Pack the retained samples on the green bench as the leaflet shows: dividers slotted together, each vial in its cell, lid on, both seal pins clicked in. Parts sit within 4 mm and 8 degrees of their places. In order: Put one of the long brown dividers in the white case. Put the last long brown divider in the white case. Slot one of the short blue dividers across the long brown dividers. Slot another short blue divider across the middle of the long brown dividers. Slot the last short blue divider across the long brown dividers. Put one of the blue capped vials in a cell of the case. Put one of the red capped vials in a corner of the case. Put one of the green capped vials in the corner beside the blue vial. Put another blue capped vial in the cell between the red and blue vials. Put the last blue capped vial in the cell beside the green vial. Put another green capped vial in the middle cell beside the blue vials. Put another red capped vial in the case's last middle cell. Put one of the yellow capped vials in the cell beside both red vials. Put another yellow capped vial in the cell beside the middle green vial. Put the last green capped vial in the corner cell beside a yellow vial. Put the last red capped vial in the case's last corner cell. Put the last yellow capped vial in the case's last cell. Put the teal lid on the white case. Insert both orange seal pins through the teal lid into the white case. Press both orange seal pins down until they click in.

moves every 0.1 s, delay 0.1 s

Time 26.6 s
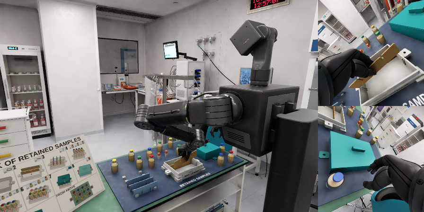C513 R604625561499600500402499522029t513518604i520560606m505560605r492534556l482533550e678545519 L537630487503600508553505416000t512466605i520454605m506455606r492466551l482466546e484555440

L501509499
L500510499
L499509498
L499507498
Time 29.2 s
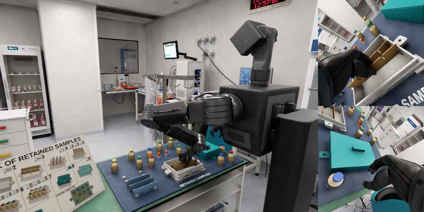C513 R604625561499600500402499522029t513518604i520560606m505560605r492534556l482533550e678545519 L537641487494600496551500414000t512466605i520454605m506454606r492466551l482466546e490556448

L500514498t500496499i499501500
L500509498t500499500i500501500m500501500
L500506498t500501500i500499500m500499500
Lt500501500
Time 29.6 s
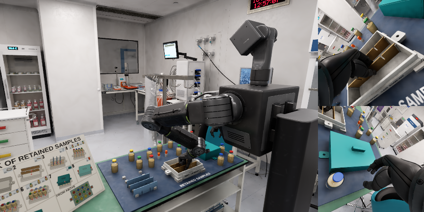C513 R604625561499600500402499522029t513518604i520560606m505560605r492534556l482533550e678545519 L537645487494600496551499414000t512466605i520453605m506454606r492466551l482466546e492559448

L500500498t500502500i500498500m500498500
L500491499t500503500i500497500m500498500
L499480499t500507500i500494500m500494500r500500501l500500501
L498469498t500507499i500493500m500494499r500500502l500501502e492479499
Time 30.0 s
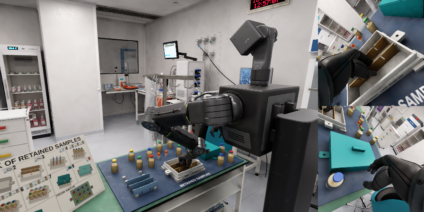C513 R604625561499600500402499522029t513518604i520560606m505560605r492534556l482533550e678545519 L537644487494600496551499414005t512469605i520451605m506452606r492466551l482466546e492559448

L494463496i500496500m499496499r500501502l501501502e488474495
L481465490500499499500t501502499i499500500r500501502l501501502e480470484
L466472483501499499500i500502500r500500502e472471469
L450481475r500500502l500500502e466471454
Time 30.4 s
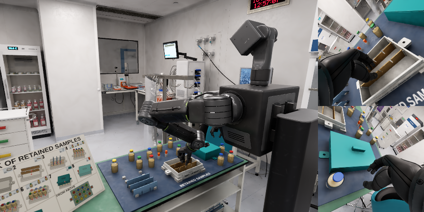C513 R604625561499600500402499522029t513518604i520560606m505560605r492534556l482533550e678545519 L534634486495600496551499414015t512474604i520446605m505447605r492467553l482467548e488552447

L441488470501499499500e464477439
L436493467501499498500r500500501e466485425
L434496467e471499410
L434498467501499498500e479505404
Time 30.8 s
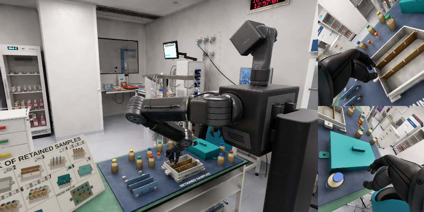C513 R603625561499600500402499522029t513518604i520560606m505560605r492534556l482533550e678545519 L516630478497600497552499415014t513474604i520447605m505447605r492466555l482467550e477545430

L433499466e489509403
L432500465501499499500e498507408
L432501465502499499500
L432502466
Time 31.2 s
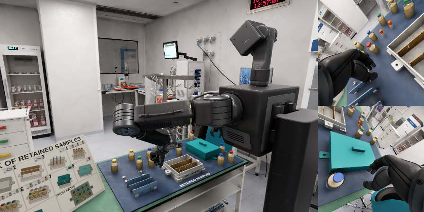C513 R603625561499600500402499522029t513518604i520560606m505560605r492534556l482533550e678545519 L496630470499600498553499415014t513474604i520447605m505447605r492466555l482467550e470547401

L435504467502499499500
L446507473
L459509479
L475508487501499500500
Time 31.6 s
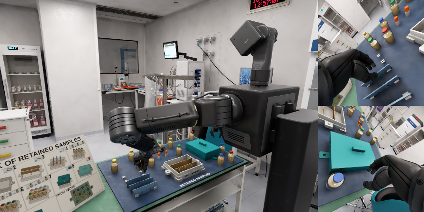C513 R603625561499600500402500522029t513518604i520560606m505560605r492534556l482533550e678545519 L476632461500600499553499415014t513474604i520447605m505447605r492466555l482467550e471545382

hold
hold
hold
hold
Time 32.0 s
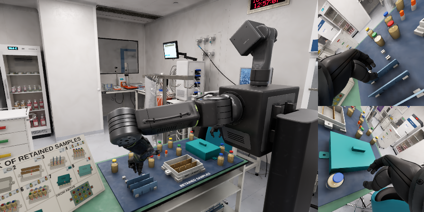C513 R603625561500600500402500522029t513518604i520560606m505560605r492534556l482533550e678545519 L472634459500600500554500416014t513474604i520447605m505447605r492466555l482467550e472545379

hold
hold
hold
L501500500
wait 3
L501506500
L501513501
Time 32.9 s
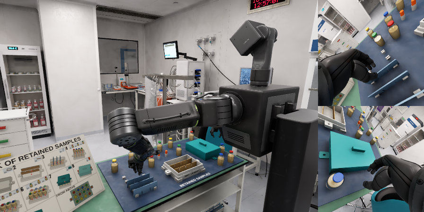C513 R603625561500600500402500522029t513518604i520560606m505560605r492534556l482533550e678545519 L472634459500600500554500416014t513474604i520447605m505447605r492466555l482467550e472545379

L501521501
L501526500
L501526499e497509517
L501523499t500498500i500502500m500503500e498509515
